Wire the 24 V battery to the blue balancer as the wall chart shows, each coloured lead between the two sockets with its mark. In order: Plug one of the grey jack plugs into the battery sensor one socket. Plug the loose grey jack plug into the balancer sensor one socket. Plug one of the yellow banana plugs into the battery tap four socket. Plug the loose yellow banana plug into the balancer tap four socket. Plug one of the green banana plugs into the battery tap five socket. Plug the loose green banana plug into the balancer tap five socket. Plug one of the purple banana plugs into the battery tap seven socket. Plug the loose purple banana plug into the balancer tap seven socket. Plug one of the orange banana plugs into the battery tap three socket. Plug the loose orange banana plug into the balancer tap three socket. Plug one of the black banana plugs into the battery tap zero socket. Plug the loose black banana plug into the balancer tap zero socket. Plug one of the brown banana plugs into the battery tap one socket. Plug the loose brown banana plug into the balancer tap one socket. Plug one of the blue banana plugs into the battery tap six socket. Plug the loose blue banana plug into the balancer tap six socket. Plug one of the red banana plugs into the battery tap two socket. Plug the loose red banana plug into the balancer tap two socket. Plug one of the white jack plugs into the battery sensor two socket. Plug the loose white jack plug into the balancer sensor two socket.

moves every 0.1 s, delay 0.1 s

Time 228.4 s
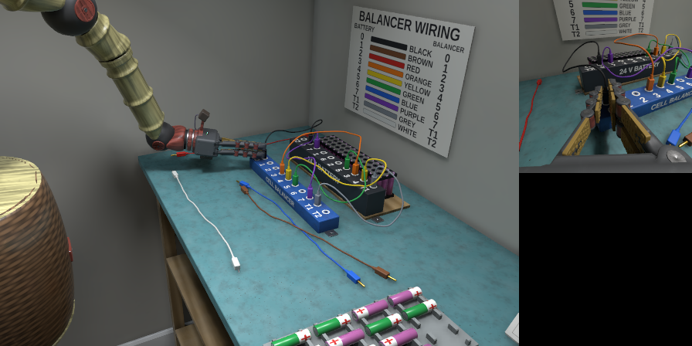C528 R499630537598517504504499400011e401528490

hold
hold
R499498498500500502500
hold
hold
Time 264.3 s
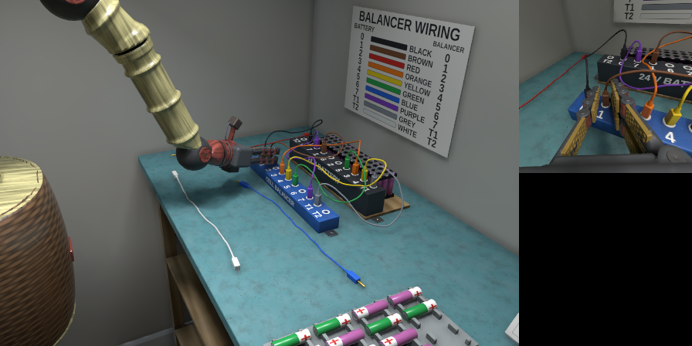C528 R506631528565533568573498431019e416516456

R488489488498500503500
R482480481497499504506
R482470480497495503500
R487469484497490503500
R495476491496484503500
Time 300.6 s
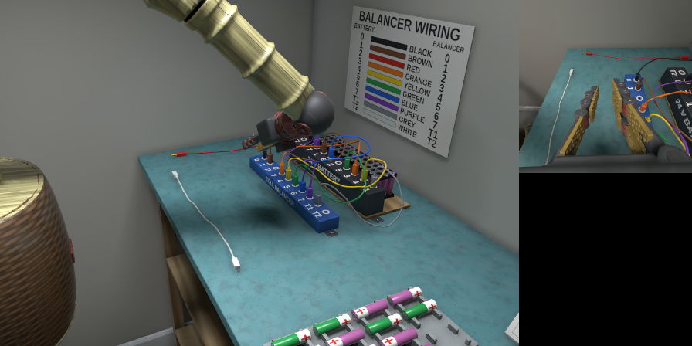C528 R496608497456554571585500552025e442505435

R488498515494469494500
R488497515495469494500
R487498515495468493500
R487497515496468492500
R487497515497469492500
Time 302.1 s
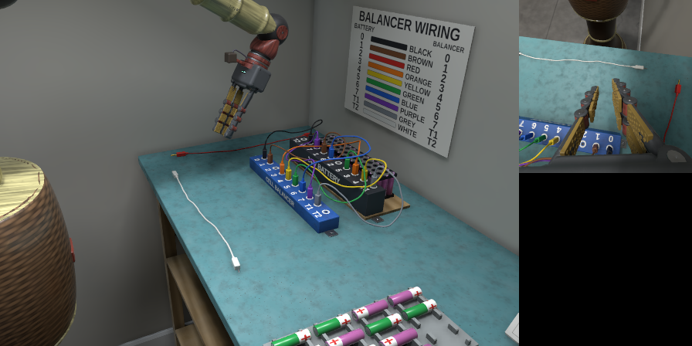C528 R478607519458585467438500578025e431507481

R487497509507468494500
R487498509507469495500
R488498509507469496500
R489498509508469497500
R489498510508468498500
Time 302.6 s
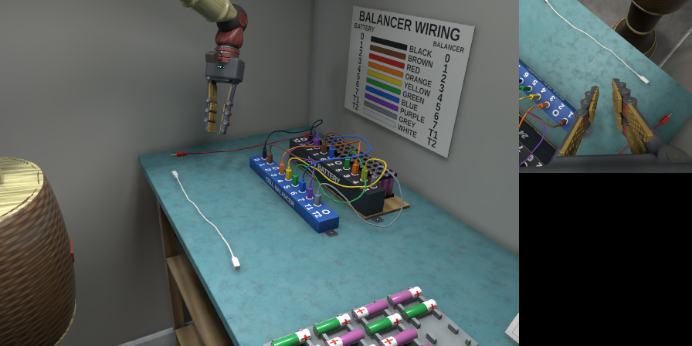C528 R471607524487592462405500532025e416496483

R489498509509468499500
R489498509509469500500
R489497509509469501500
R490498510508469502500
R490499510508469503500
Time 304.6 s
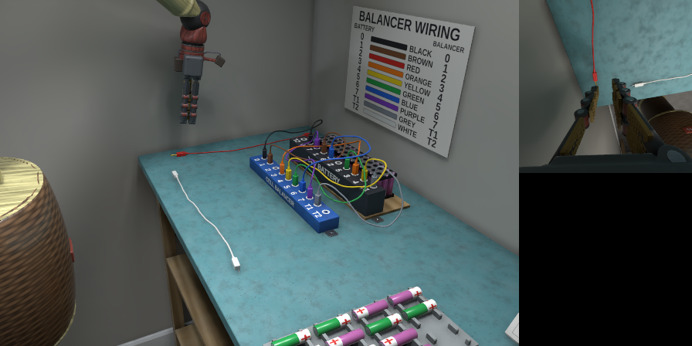C528 R445612558484598493532499405025e403490488

hold
hold
R501497497500500500500
hold
hold
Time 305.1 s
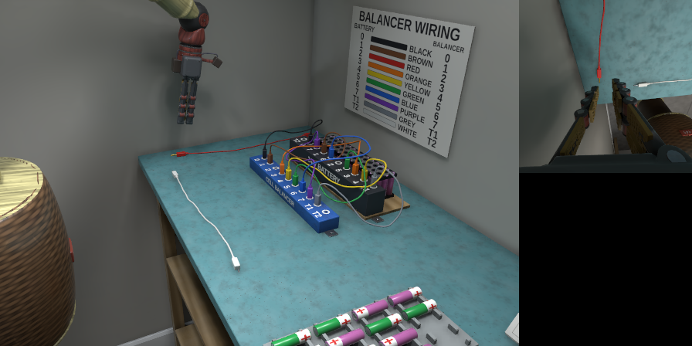C528 R445612558483598494534500406025e403491488

R493503506500499500500
R488506511
R489505509500499500500
hold
hold
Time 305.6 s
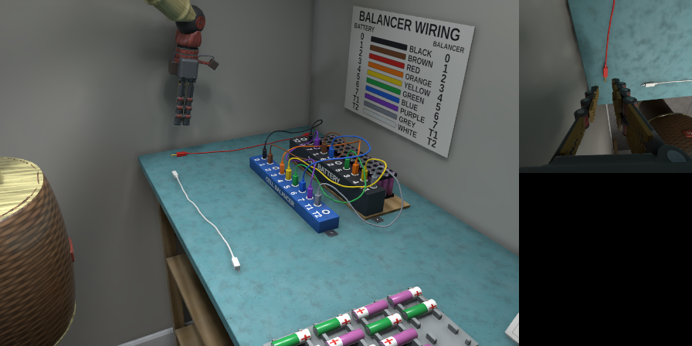C528 R441615562483598493535499406025e402493491

hold
hold
hold
R499499498
hold
hold
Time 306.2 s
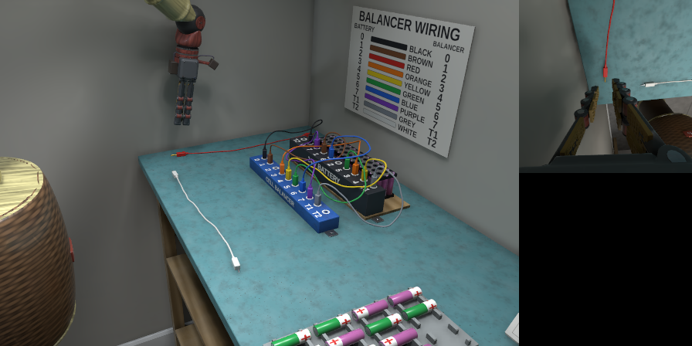C528 R441615562483598493535499406025e402492491

hold
R501513499500501500500
R502530499501502500500
R503549499500504501500
R504553500501504500500
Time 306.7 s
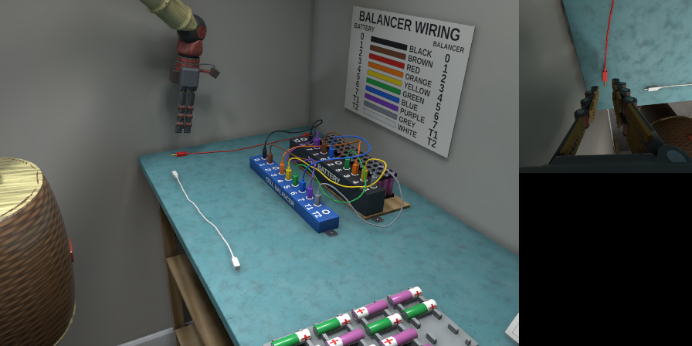C528 R442623561483598494534500406025e403496492

R502545500501503500500
R500528499
R499513499
R498506498500500499475
hold
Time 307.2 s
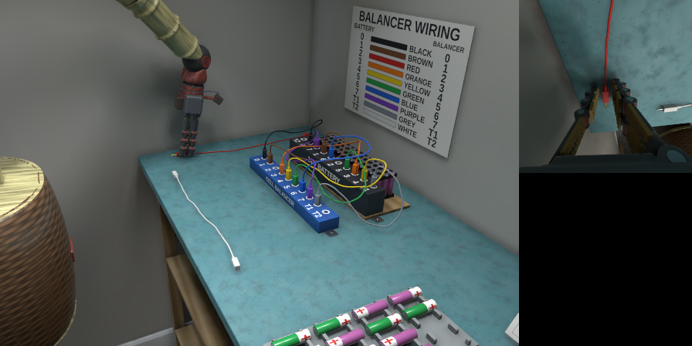C528 R443640562482598494530500405025e408507497

hold
hold
hold
hold
hold
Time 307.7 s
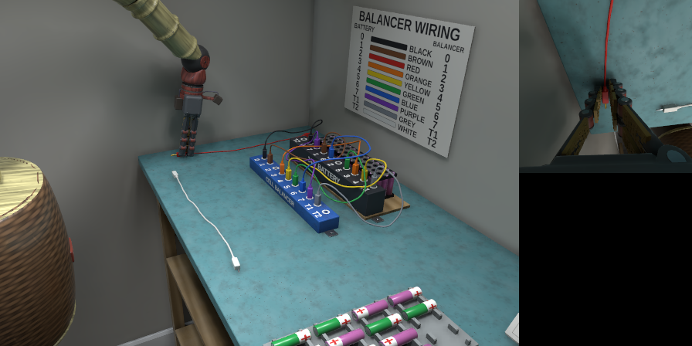C528 R443641562483598494530499405012e407507497

hold
hold
hold
hold
hold
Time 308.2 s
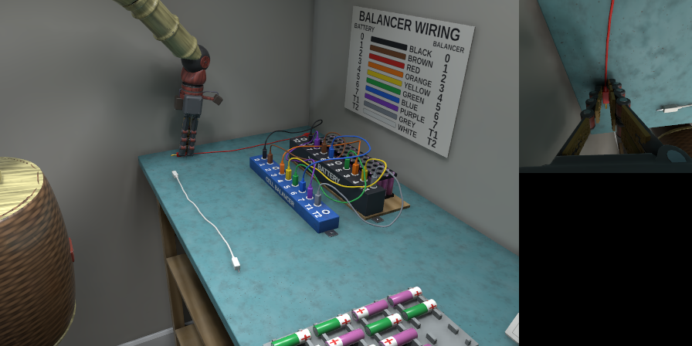C528 R443641562483598494530499405011e407507497

R499483498
R500467496
R502448489501500499500
R503443477501500498500
R508445464502500496500
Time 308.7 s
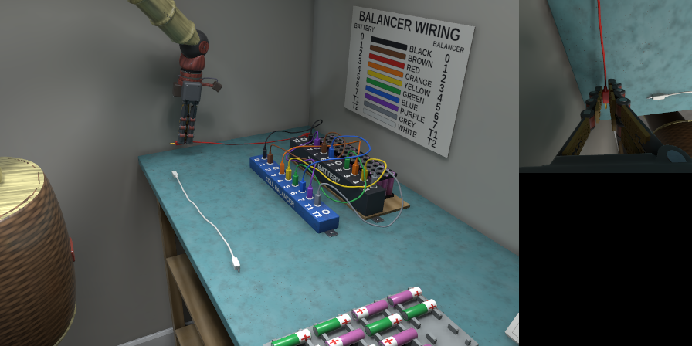C528 R443627559484599495530500405010e405500493

R511453452501501494500
R512459445502501490500
R512462443503501487500
R511463442503501484500
R510463441504501482500
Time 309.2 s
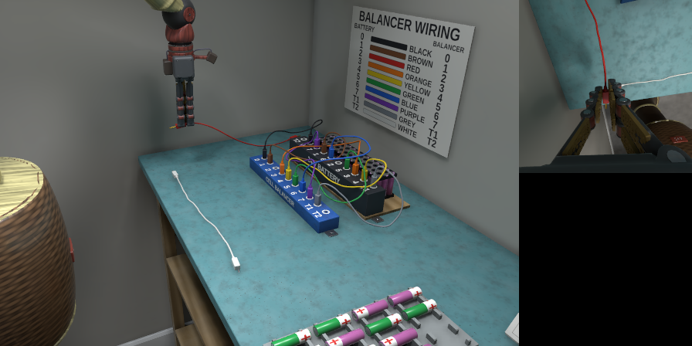C528 R449605535500600501529501404010e395477470

R510463442504501481500
R511464443504501481500
R515465444504502480500e460481451
R522466445504502479500
R537470455505502479500
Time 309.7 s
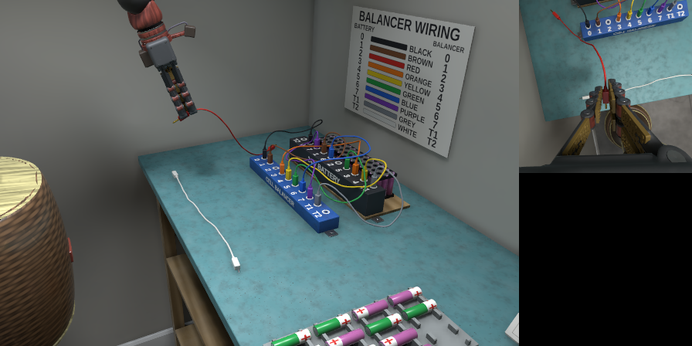C528 R455588506533594510527501404010e374463441

R551478467505502478500
R561488484505502478500
R562496498505502479500
R552500505504501482500
R539500506503501485500
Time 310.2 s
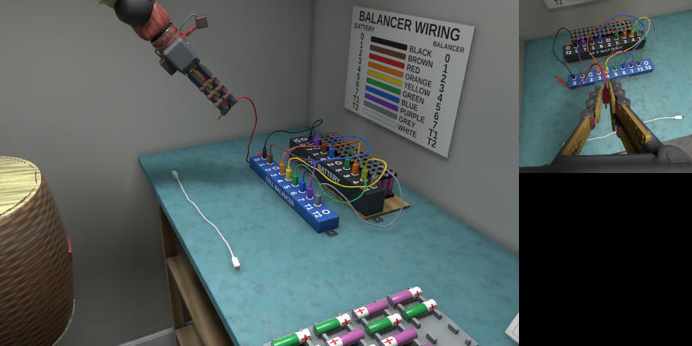C528 R482581496563576516525500403010e368468433

R529499504503501487500
R524498503503501489500e504530502
R523499502503500491500
R524500503502500492500e512517507
R526501504502500491500e517512510
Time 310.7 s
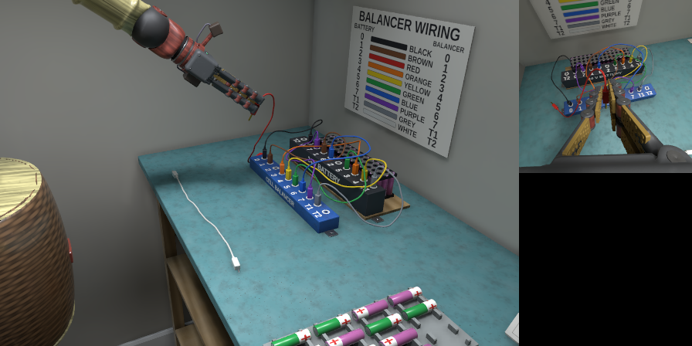C528 R498583499577561519524500403010e371486434

R528501505503500490500e521509513
R532502505503500489500e525511514
R535501505503500488500e528514516
R541502507504500486500
R550503510505500484500e540528521
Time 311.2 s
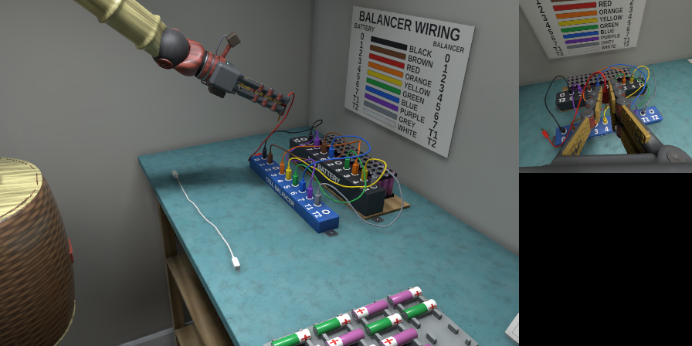C528 R515585502587545521524499403010e383492441

R557505511505500483500
R558508511504499485500
R553513509503499487500
R541524507503500490500
R530539505503500492500
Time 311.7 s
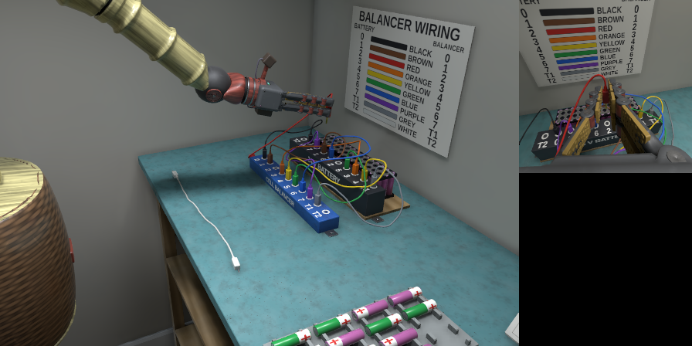C528 R541590507594524523524499403010e400507449

R519547502502500495500e536541517
R510546501501500497500
R503535500
R499522499
R500510499
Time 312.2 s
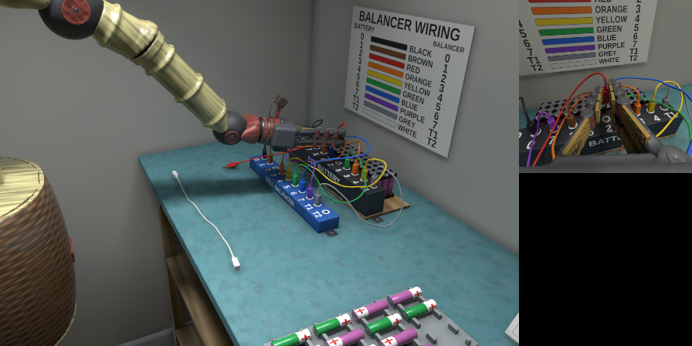C528 R548612509596518523523500403010e415525456

R500507499
R500506498500499500500
R500502499
hold
hold
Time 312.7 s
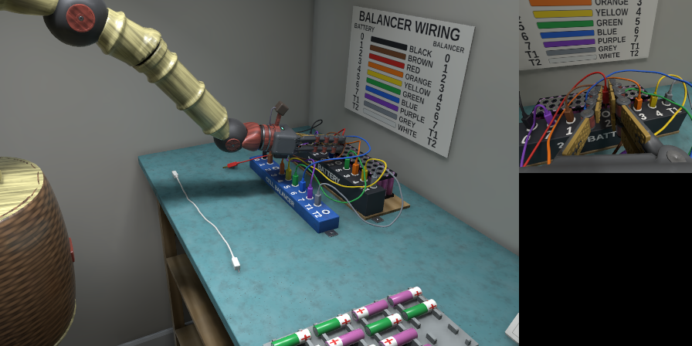C528 R548614509595518524524500403010e416527457

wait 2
R498499499
R498501499
R498503499
R499504499
R499504499
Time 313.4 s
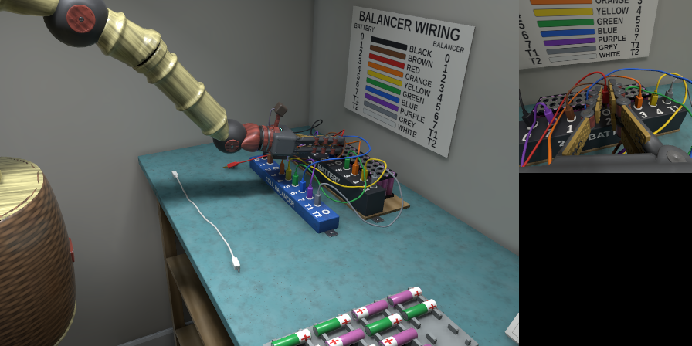C528 R548615509595518524524500403010e416528457

R499504498
R499503498500500500500
R499504498
R500504499
R499505499
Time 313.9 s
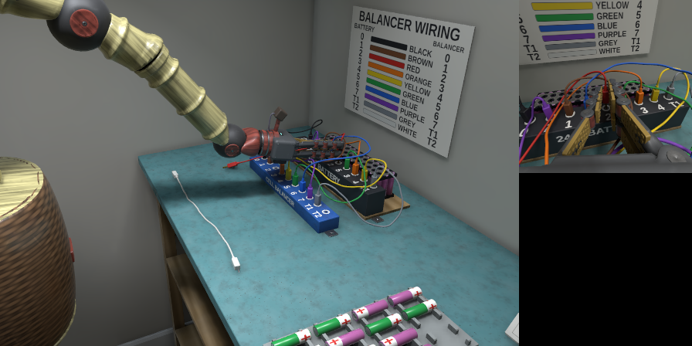C528 R548618509595518524524500403010e417530457

R499505499
R499507499
R499509499
R499510499
R498508499
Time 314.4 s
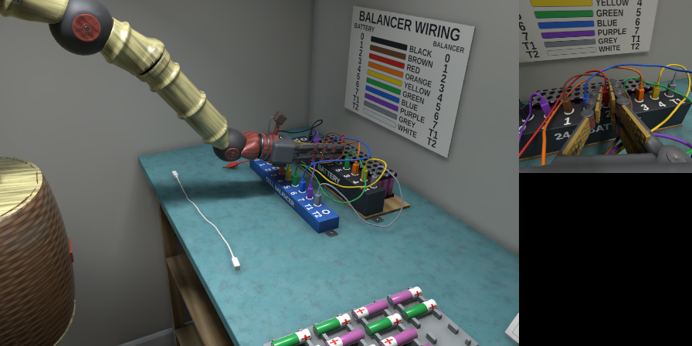C528 R548620509596517523524500403010e418532458

R498511499
R498513498
R498515498
R498517498
R497519498
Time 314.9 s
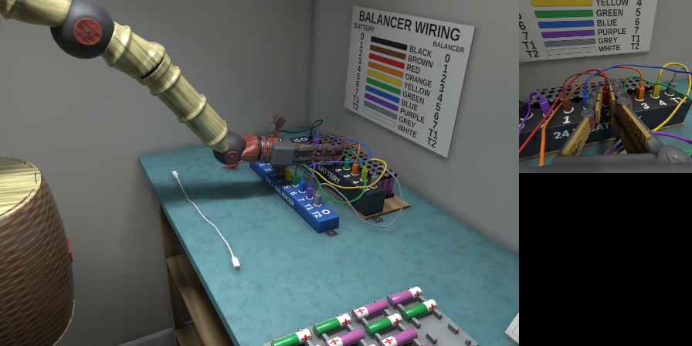C528 R548621509596515523524500403010e419534459

R500497499500500500500
hold
hold
hold
hold
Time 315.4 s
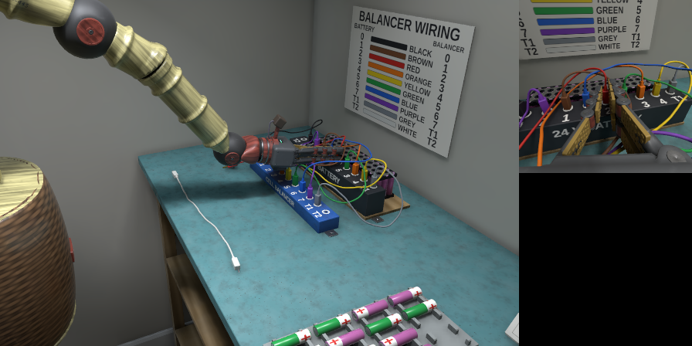C528 R548622509596516523524499403010e418533458

hold
R500494499
hold
hold
R499497498500500500500
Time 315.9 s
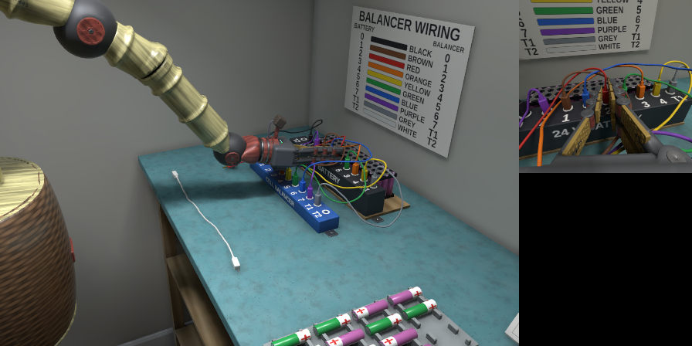C528 R548622509596516523524499403010e418533458

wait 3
R499498498500500500510
R499498498500500500508
hold
hold
R498499498
R498501499500500500500
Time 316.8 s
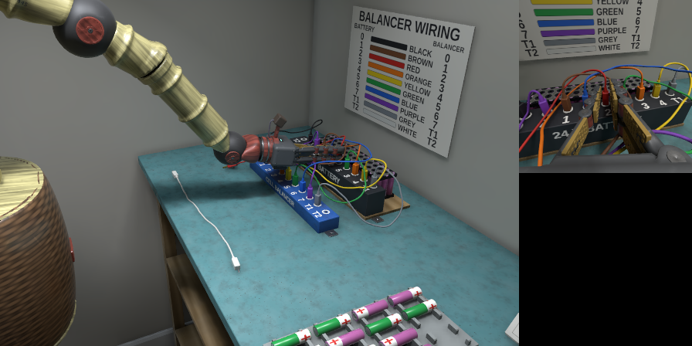C528 R548621509596516523524499403019e418533458

R495497498501500500500
R484488495
R473473493501501501521
R467456493501502501500
R466449497501505500500
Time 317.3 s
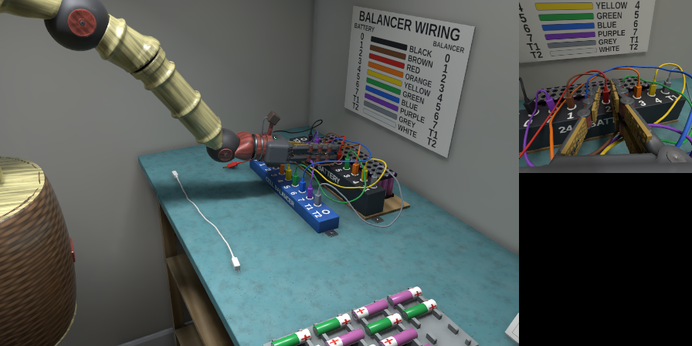C528 R540615507596517523523500403019e410523456

R463458505500511500500
R460473514500516500500
R457486521500519500500
R455493525500521501500
R452496527500523501500
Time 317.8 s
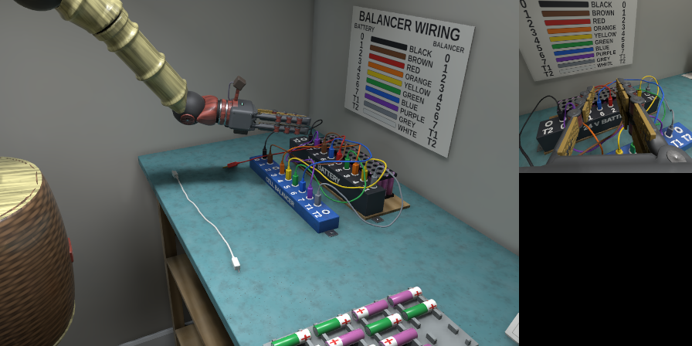C528 R523600512599517504504501400040e400512462

R453497526501522506500
R459498521503519515500
R469495516506515524500
R476495511509510530500
R481495509511507532500
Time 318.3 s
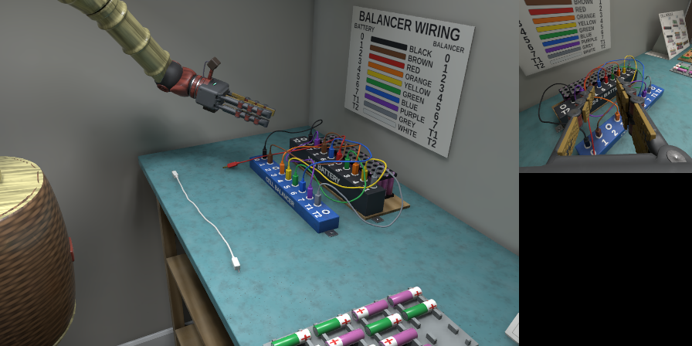C528 R502599524590534472470500404040e394506477

R483496508512504533500
R484497510512502532500
R484497510512501531500
R484499508511500530500
R484500508512500530500
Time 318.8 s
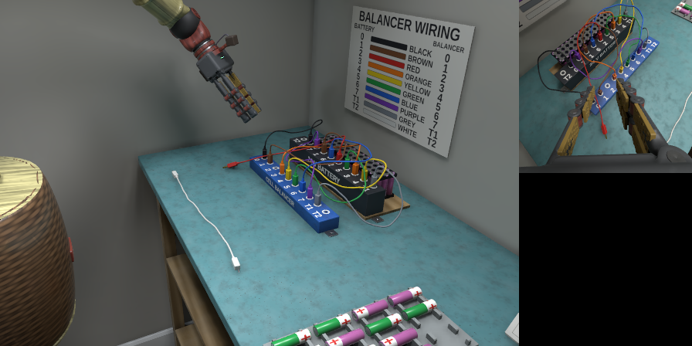C528 R493598529556580478463500407040e397489474

R484503508512500531500
R484504508512500531500
R483507508512499531500
R481511510512499529500
R481513510510500524500
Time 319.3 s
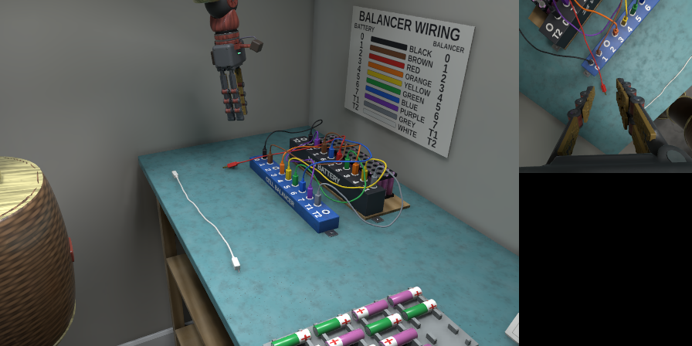C528 R485600534508600496463499407040e409486472

R481515509507500515500
R485513507504500508500
R489508503
hold
hold
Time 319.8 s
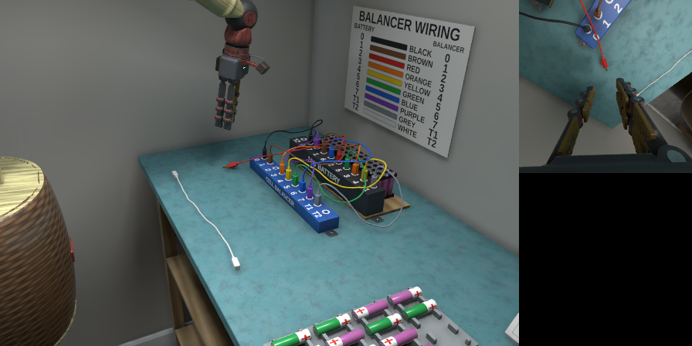C528 R478608538484598506464499407040e416491474

Re509490507
hold
hold
hold
R503510498501497500485
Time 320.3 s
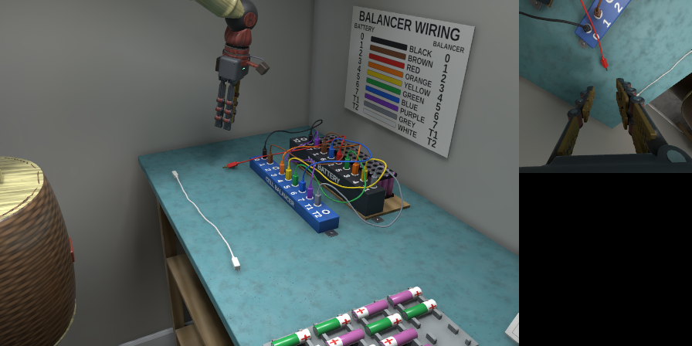C528 R478608538484598506463500407040e417490474

R507525497501494500500
R511543496500488500500
R513550498500482500500
R510554498500482500500
R506550499501486500500
